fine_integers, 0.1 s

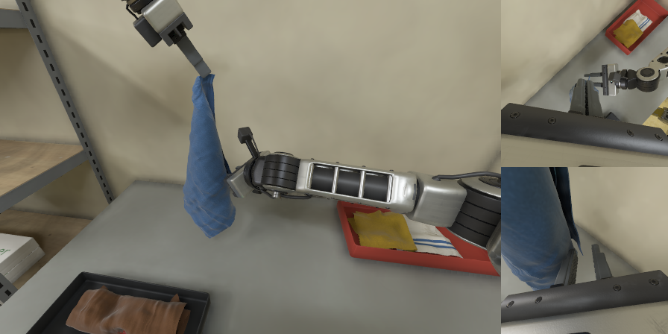R 595 -15 206, 78 37 -50, 55 -78 29, 25. L 574 37 460, 31 -49 -82, -93 -34 -15, 2. Base. Head -6 32. Camera 129 -9 513, 85 -9 -52, -10 -100 0
59454,-1497,20642,-24779,-10207,-15442,2499,57374,3722,45995,22541,-16628,8346,180,0,0,0,-1000,5516

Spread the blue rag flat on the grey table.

59652,-1516,20643,-24785,-10205,-15446,2499,57371,3725,46003,22545,-16616,8345,0,-1,-1,-1,-995,5522
